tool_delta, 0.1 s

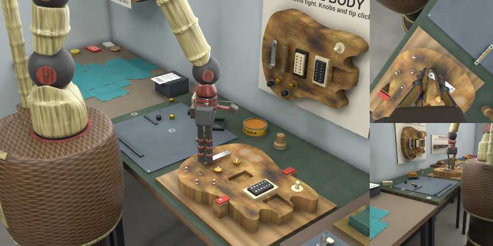R 50 777 1235, 0 100 -1, 23 1 97, 17. Base. Camera 1695, -1 47 88, 100 2 0

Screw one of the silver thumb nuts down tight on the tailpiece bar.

R500499500499499499483 B500500500
